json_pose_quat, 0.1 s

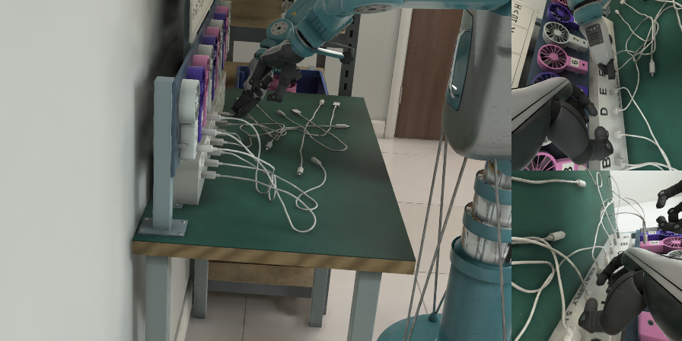R 613 -33 60, 59 9 -80, -14 99 0, 15, tips 18 26 106, 18 67 107, 7 45 67. L 524 122 156, 29 30 -91, -71 70 1, 11, tips 17 -28 106, 18 -65 108, 6 -44 74. Base. Camera 309 1539 605, 14 -91 -39, -98 -18 6
{"right": {"position": [0.613, -0.033, 0.060], "rotation": [0.313, -0.067, 0.947, 0.024], "gripper": 0.015, "thumb": [0.018, 0.026, 0.106], "index": [0.018, 0.067, 0.107], "middle": [0.007, 0.045, 0.067]}, "left": {"position": [0.524, 0.122, 0.156], "rotation": [0.196, -0.375, 0.902, 0.085], "gripper": 0.011, "thumb": [0.017, -0.028, 0.106], "index": [0.018, -0.065, 0.108], "middle": [0.006, -0.044, 0.074]}, "base": [0.000, 0.000, 0.000]}

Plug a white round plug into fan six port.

{"right": {"position": [0.594, -0.065, 0.064], "rotation": [0.309, -0.004, 0.951, 0.006], "gripper": 0.016, "thumb": [0.017, 0.026, 0.106], "middle": [0.007, 0.045, 0.071]}, "left": {"position": [0.524, 0.088, 0.134], "rotation": [0.197, -0.444, 0.868, 0.104], "index": [0.017, -0.066, 0.108], "middle": [0.006, -0.044, 0.073]}}
